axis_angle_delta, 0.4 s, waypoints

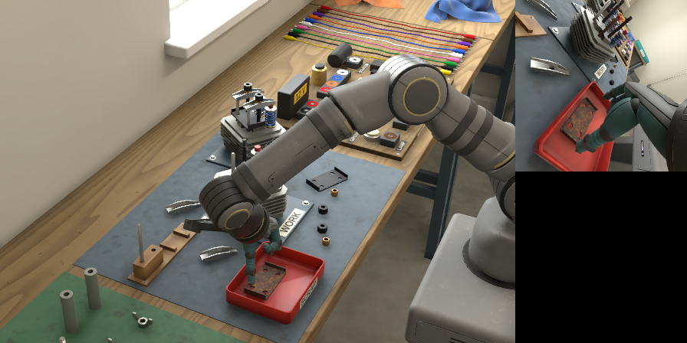R 424 184 50, -14 -1 -99, -3 -100 1, 60, tips 13 -10 103, 13 88 104, 5 37 64. Base. Camera 9 1082 887, 36 -75 -55, -90 -44 2

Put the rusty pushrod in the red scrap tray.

position: 0.4 -0.4 1.5; gripper: 4.6; thumb: 0.0 1.2 -0.3; index: 0.0 -1.0 -0.3; middle: 0.0 0.0 0.0
base: 0.0 0.0 0.0
